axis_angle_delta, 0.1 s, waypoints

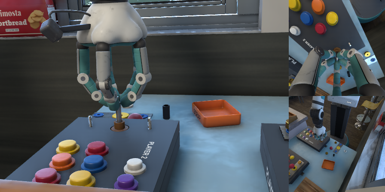R 565 -9 898, 0 0 -100, 22 98 0, 15, tips 0 -19 144, 13 -4 143, 8 11 143, -8 11 143, -13 -4 143. Base. Camera 619 -515 1050, -2 96 -28, 100 1 -5

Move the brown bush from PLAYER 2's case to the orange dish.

position: 0.0 0.0 -0.6; rotation: -0.17 -0.95 -0.26 0.1; gripper: 2.8; thumb: 0.0 -0.3 0.3; index: 0.8 -0.2 0.4; middle: 0.5 0.7 0.4; ring: -0.5 0.7 0.4; little: -0.7 -0.3 0.4
base: -0.1 0.0 0.0
